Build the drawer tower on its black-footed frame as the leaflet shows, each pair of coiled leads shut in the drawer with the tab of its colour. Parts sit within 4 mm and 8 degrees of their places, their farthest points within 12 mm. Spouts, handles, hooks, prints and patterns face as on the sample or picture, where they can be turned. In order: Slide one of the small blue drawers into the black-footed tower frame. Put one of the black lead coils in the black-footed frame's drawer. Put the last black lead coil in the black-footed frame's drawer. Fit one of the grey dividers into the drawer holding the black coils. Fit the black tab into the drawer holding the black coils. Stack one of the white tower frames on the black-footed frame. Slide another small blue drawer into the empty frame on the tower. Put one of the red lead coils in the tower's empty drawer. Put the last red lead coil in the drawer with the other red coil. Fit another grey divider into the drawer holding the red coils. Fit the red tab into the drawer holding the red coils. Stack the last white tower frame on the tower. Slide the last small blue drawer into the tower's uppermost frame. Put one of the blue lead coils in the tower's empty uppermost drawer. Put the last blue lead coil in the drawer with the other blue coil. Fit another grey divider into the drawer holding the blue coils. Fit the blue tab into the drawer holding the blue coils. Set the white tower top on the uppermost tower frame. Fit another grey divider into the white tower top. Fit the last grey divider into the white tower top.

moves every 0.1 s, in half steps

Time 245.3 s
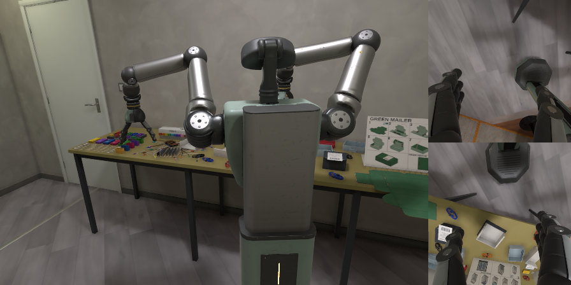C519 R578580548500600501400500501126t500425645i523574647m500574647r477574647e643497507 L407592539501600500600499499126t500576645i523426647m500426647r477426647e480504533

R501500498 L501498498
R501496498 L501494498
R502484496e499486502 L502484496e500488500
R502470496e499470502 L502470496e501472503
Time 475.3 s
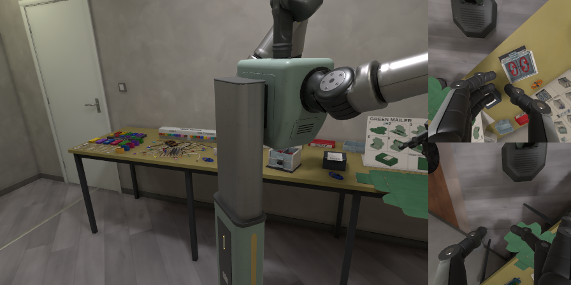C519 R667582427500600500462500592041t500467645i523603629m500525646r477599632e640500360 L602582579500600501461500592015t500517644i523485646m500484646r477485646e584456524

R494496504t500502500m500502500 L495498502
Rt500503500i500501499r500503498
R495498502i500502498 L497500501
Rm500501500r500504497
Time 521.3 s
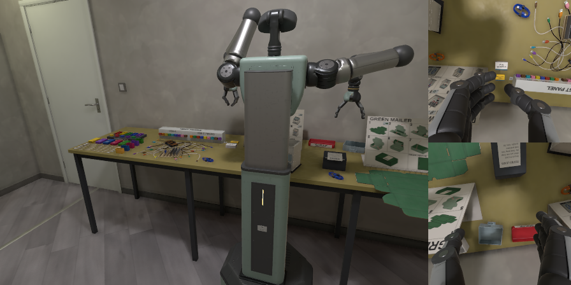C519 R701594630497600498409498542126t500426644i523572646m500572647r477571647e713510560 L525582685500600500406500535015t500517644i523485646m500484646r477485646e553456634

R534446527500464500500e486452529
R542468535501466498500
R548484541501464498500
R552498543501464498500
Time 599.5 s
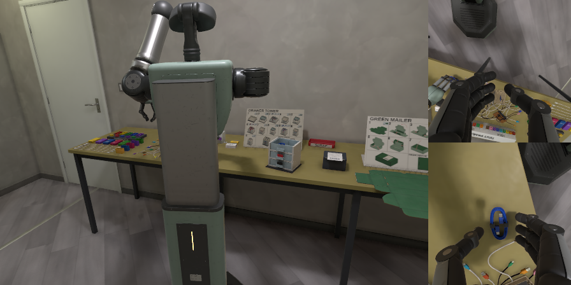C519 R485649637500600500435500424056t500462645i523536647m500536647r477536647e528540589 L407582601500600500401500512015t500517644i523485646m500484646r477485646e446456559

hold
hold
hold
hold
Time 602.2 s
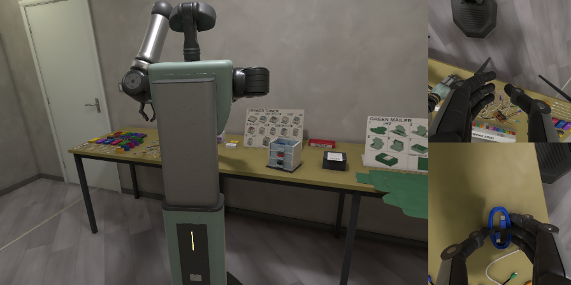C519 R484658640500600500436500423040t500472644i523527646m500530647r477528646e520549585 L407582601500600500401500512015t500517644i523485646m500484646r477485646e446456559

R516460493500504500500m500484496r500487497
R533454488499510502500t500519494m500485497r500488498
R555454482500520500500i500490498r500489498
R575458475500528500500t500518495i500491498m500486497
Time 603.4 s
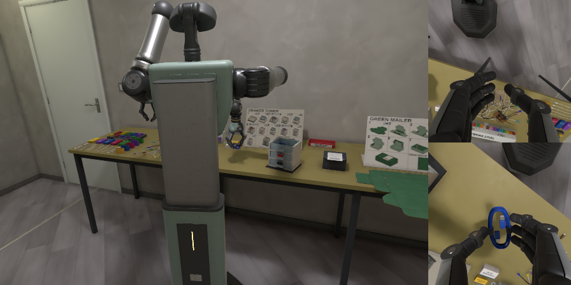C519 R531632625500600501403500475040t500471645i523526646m500529647r477527646e578531580 L407582601500600500401500512015t500517644i523485646m500484646r477485646e446456559

R585450472498534499500
R583450471498534499500e561464458
R583450471500534500500e555454456
R583452471500534500500e555464451
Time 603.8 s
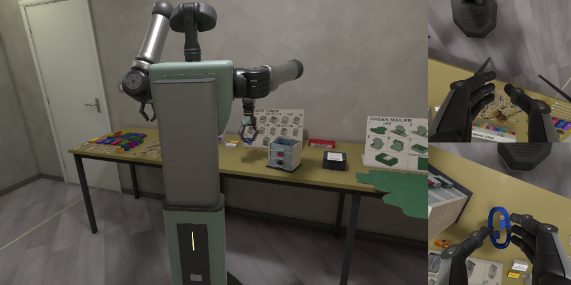C519 R549621619500600501400500501040t500471645i523526646m500529647r477527646e593523570 L408582601500600500401500512015t500517644i523485646m500484646r477485646e446456559

R586458470498536499500e554478449
R586468470498534499500e547472448
R590478470501534498500e544476447
R592486471501534498500
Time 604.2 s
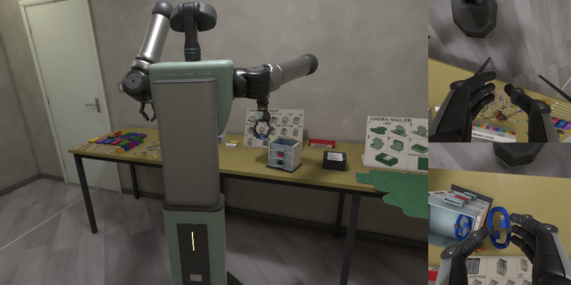C519 R569616612501600501404500527040t500471645i523526646m500529647r477527646e605517557 L408582601500600500401500512015t500517644i523485646m500484646r477485646e446456559

R596496466498534499500
R595502468500534500500
R593506469501534498500
R590506470499532497500
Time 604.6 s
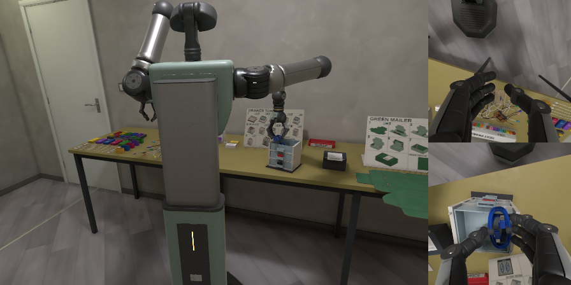C519 R590617606501600501414500551040t500471645i523526646m500529647r477527646e615520543 L408582601500600500401500512015t500517644i523485646m500484646r477485646e446456559

R573504474499528497500e520504463
R553502481501522498500e513502473
R531500489501512498500e505500489
R511500494
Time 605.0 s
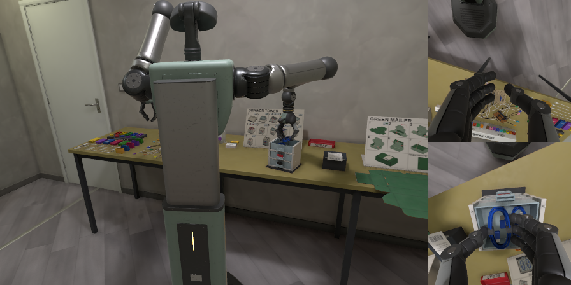C519 R600618602501600500421501562040t500471645i523526646m500529647r477527646e618520536 L408582601500600500401500512015t500517644i523485646m500484646r477485646e446456559

hold
hold
hold
hold
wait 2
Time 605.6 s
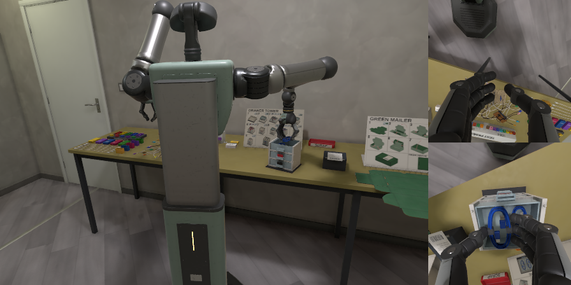C519 R600618602502600500421501562040t500471645i523526646m500529647r477527646e618520536 L408582601500600500401500512015t500517644i523485646m500484646r477485646e446456559

R494496500
hold
hold
hold
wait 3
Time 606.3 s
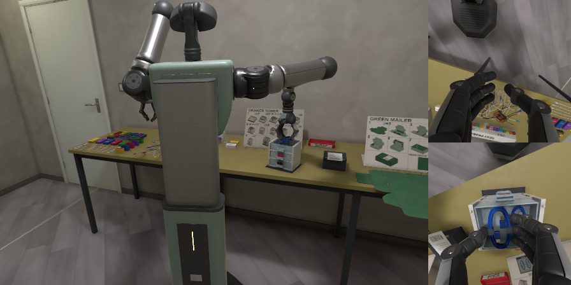C519 R600617602502600500421501562040t500471645i523526646m500529647r477527646e618520536 L408582601500600500401500512015t500517644i523485646m500484646r477485646e446456559

R507506505504500506500
R516518513506502511500
R515532511505502509500
R507540503
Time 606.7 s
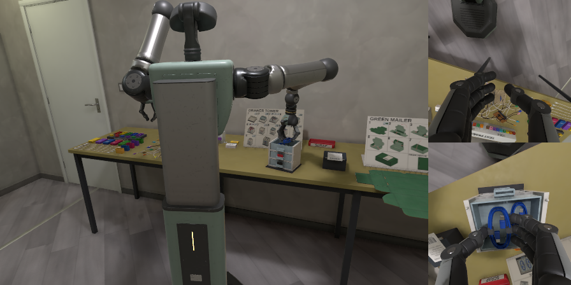C519 R602622605496600503422495562040t500471645i523526646m500529647r477527646e618523535 L408582601500600500401500512015t500517644i523485646m500484646r477485646e446456559

R500534500502500501500
R496522498
R496510498
hold
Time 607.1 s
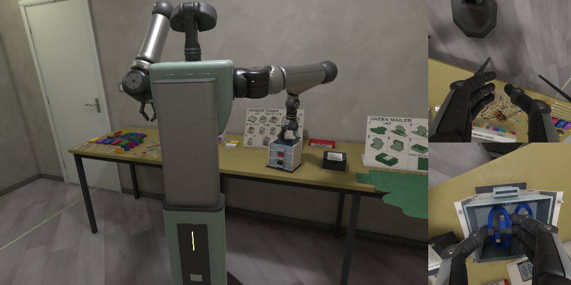C519 R603628605495600504422494562040t500471645i523526646m500529647r477527646e618525536 L408582601500600500401500512015t500517644i523485646m500484646r477485646e446456559

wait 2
Rt500508498i500497499m500494499r500496499
Rt500499500i500499500m500499500r500499500
Ri500501500m500501500r500501500
hold
Rt500499500i500501500m500501500r500501500
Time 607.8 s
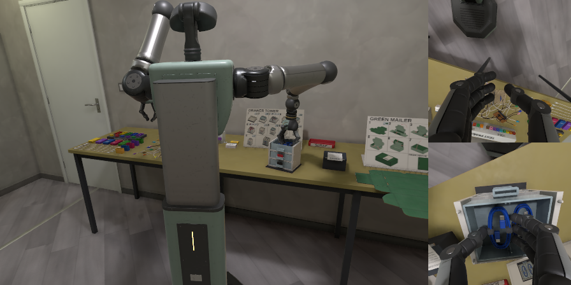C519 R603627605496600504422494562044t500469645i523528646m500531647r477529647e618525536 L408582601500600500401500512015t500517644i523485646m500484646r477485646e446456559

Ri500501500m500501500r500501500
Rt500498500i500503500m500502500r500503500
Rt500497500i500502500
Rr500501500
Rt500497500
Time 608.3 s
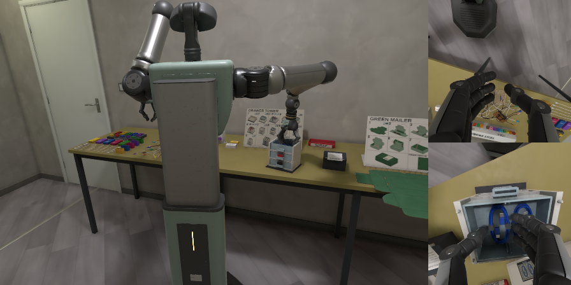C519 R603627605496600504422494562046t500469645i523530646m500532647r477531647e618525536 L408582601500600500401500512015t500517644i523485646m500484646r477485646e446456559

R496494500500498500500t500497500m500499500
R490488504502498501500t500497500
R482486512503498503500
R478488517t500499500i500501500r500501500
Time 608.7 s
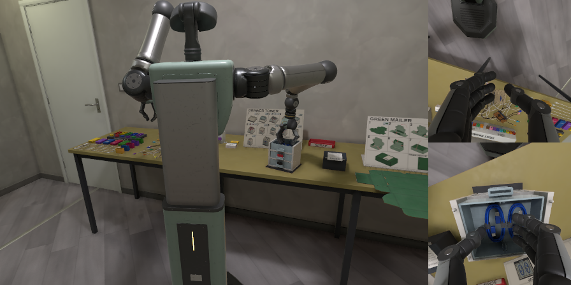C519 R600626607494600505421492561048t500466645i523530646m500532647r477531647e618524536 L408582601500600500401500512015t500517644i523485646m500484646r477485646e446456559

R475492518503500503500t500501500
R479496513503500503500t500501500
R486498507503500503500i500501500
hold
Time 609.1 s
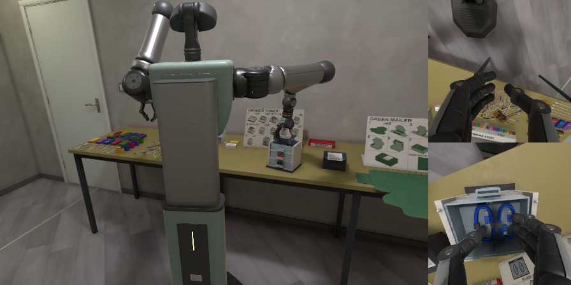C519 R597625610492599507421490561047t500467645i523531646m500532647r477532647e617525538 L408582601500600500401500512015t500517644i523485646m500484646r477485646e446456559

hold
hold
hold
R500504494
R504508491501502498500
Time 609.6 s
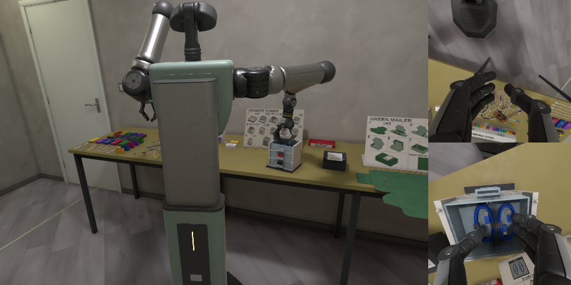C519 R597626610492599507421489561047t500467645i523531646m500532647r477532647e617525538 L408582601500600500401500512015t500517644i523485646m500484646r477485646e446456559

R503508493
R502506496
R502502494
R506498492
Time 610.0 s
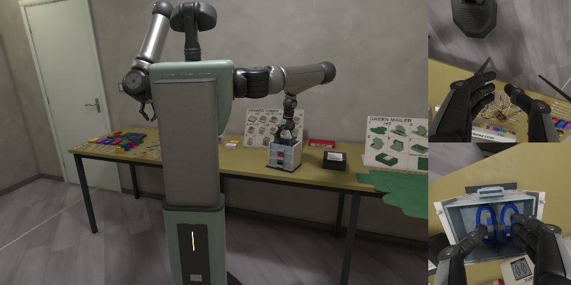C519 R598627609493599507422490562047t500467644i523531646m500532647r477532647e618525537 L408582601500600500401500512015t500517644i523485646m500484646r477485646e446456559

R508498490t500499501
R508498490
R508498490
R506500490
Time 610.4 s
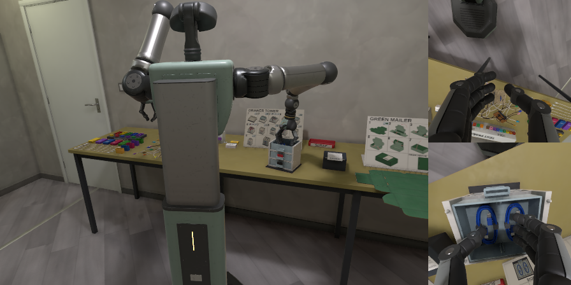C519 R600627607493599507422490562047t500467645i523531646m500532647r477532647e619526536 L408582601500600500401500512015t500517644i523485646m500484646r477485646e446456559

R503500493
Rt500498500
R499494497
R499486497
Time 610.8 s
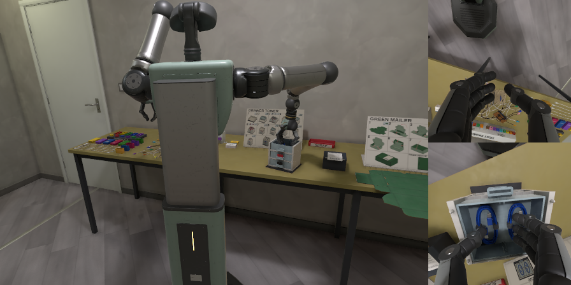C519 R601627606493600507422490562047t500467645i523531646m500532647r477532647e619526535 L408582601500600500401500512015t500517644i523485646m500484646r477485646e446456559

R494466498500500500500t500499500
R487450495499500497500e497476503
R473450487493500491500
R463464480487500484500
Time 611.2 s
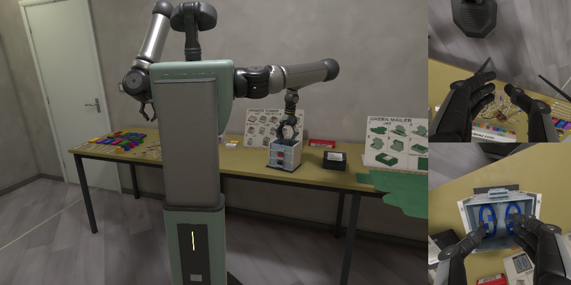C519 R599619605495600505422493562048t500466645i523531646m500532647r477532647e619521535 L408582601500600500401499512015t500517644i523485646m500484646r477485646e446456559

R473482487490500487500
R491492496
R499498497
hold
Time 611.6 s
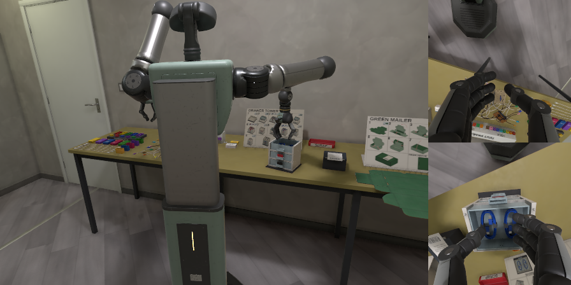C519 R596617603501600500422501562048t500466645i523531646m500532647r477532647e617520538 L408582601500600500401500512015t500517644i523485646m500484646r477485646e446456559

hold
hold
hold
hold
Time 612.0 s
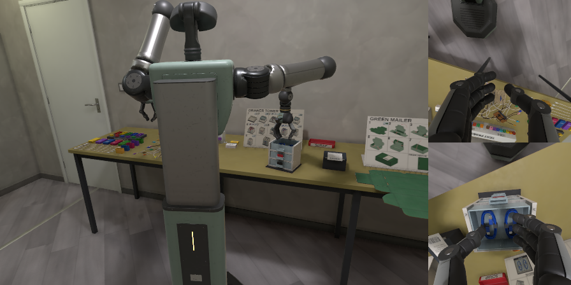C519 R596617603501600500422500562048t500466645i523531646m500532647r477532647e617520538 L408582601500600500401500512015t500517644i523485646m500484646r477485646e446456559

hold
R499488497t500503500i500497500m500496500r500496500
R499478497t500507500i500493500m500492500r500493500
R498474499t500510500i500490500m500490500r500490500
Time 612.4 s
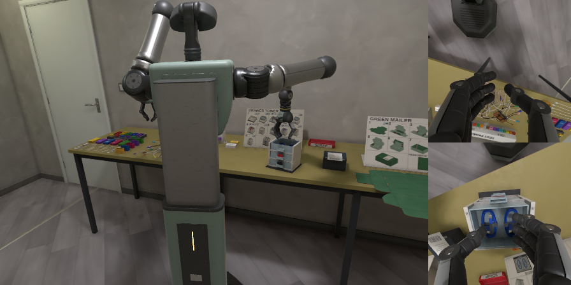C519 R596615603501600501422500562042t500468645i523529646m500528647r477529647e617519537 L408582601500600500401500512015t500517644i523485646m500484646r477485646e446456559

R497478497t500512500i500489500m500489500r500489500
R496486498t500512500i500489500m500488500r500488500
R498494499t500512500i500488500m500489500r500488500
Rt500505500i500495500m500494500r500495500
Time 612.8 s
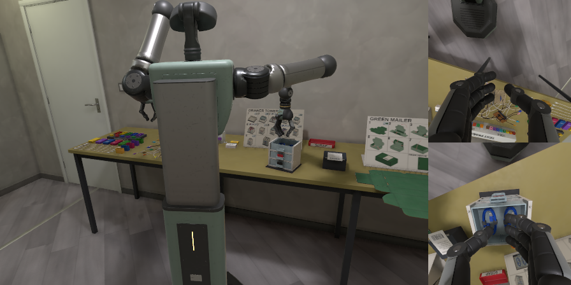C519 R596612603501600500422500562016t500481645i523516647m500515647r477515647e617519537 L408582601500600500401500512015t500517644i523485646m500484646r477485646e446456559

Rt500505500i500495500m500495500r500495500
Rt500502499i500499500m500498499r500498499
Rt500501500r500498500
Rt500501500m500499500 B502504502
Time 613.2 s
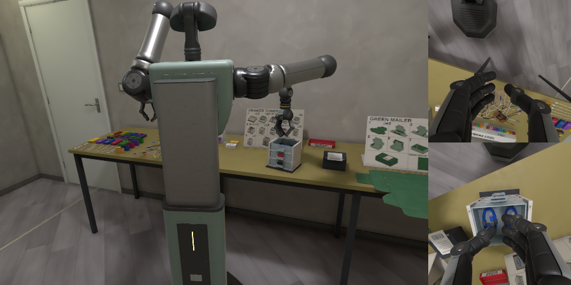C519 R596612603501600500422500562008t500485645i523512647m500511646r477511646e617519537 L408582601500600500401500512015t500517644i523485646m500484646r477485646e446456559

Rt500507498i500497499m500496499r500496499 B505512504
Rt500501500i500499500m500499500r500499500 B508521507
Rt500501500r500499500 B511528510
Ri500500501r500501501 B513536514
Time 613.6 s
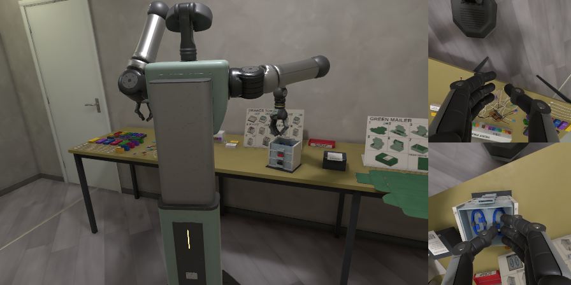C519 R587612610501600500420500561004t500488644i523511646m500509646r477510646e609518544 L399582603499600500400499510015t500517644i523485646m500484646r477485646e437456563

Rm500501500r500501500 B516543516
Ri500499500 B518549518
B520554520
B522559522
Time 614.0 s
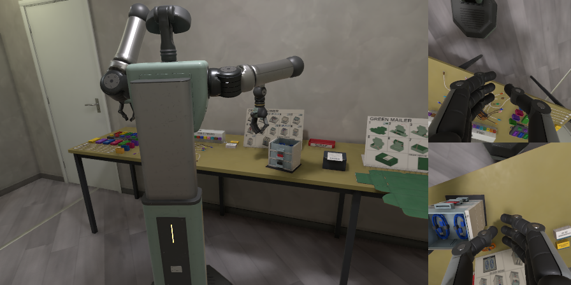C519 R560612626501600500417500556005t500487644i523511647m500510646r477510646e586518561 L373582609499600500400499504015t500517644i523485646m500484646r477485646e413456570

B523561523
B524564524
B524566525
B524565524
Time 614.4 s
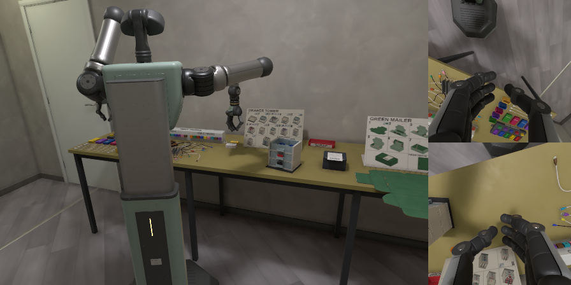C519 R524612645501600500413501550005t500487644i523511647m500510646r477511646e555519582 L338582615500600500400500497015t500517644i523485646m500484646r477485646e382456579

B524565524
B523562523
L502498496 B522559523
B520554520
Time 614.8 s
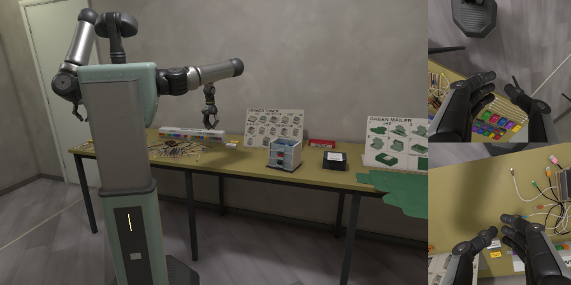C519 R487612661501600500410501544005t500487644i523511647m500510646r477511646e522519600 L303582618500600500401500490015t500517644i523485646m500484646r477485646e350456585

B518549518
B517544516
B514537514
B511529511
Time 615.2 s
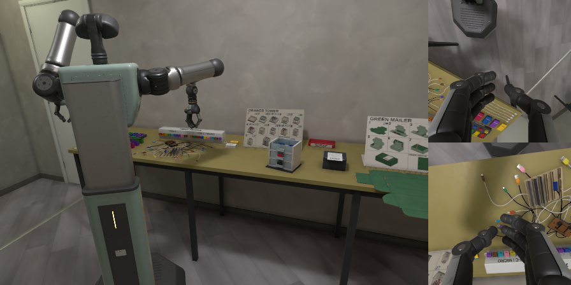C519 R460612670501600501408501539005t500487644i523511647m500510646r477511646e499519612 L279582618500600500401500485015t500517644i523485646m500484646r477485646e328456588

B508521508
B505513505
hold
hold
